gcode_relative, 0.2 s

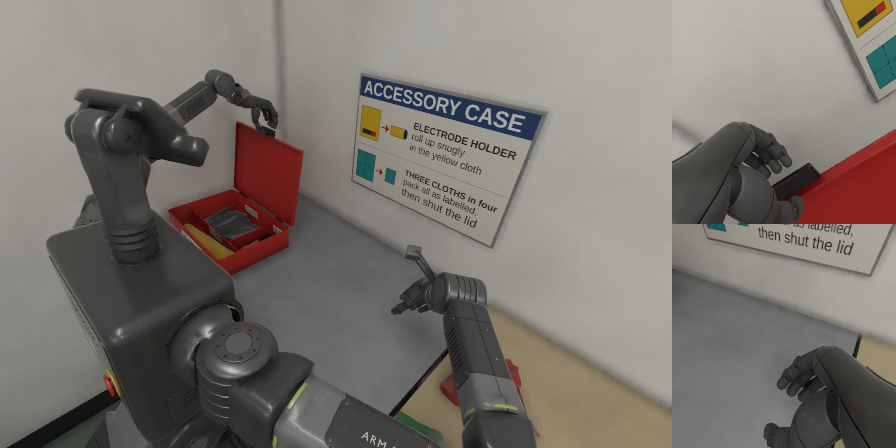R 428 -250 993, -18 52 -84, 98 12 -14, 40, tips 15 20 124, 21 74 126, 4 74 125, -13 75 122, -28 77 109. L 623 471 1191, 26 -2 -97, -97 4 -26, 34, tips 15 -23 124, 21 -72 126, 4 -72 125, -12 -73 122, -27 -75 109. Base. Camera -89 -469 1559, 64 53 -55, 67 -74 5

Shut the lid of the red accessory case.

T1 G91 G1 X0.0 Y0.0 Z0.0 A0.0 B0.0 C0.0 S39.5
T2 G91 G1 X0.0 Y0.1 Z-5.2 A0.0 B0.0 C0.0 S34.2
T2 M100 (thumb) -0.1 1.5 1.1
T2 M100 (index) 0.0 1.0 0.1
T2 M100 (middle) 0.0 1.1 0.0
T2 M100 (ring) 0.0 3.0 0.0
T2 M100 (little) 0.0 1.5 -0.6
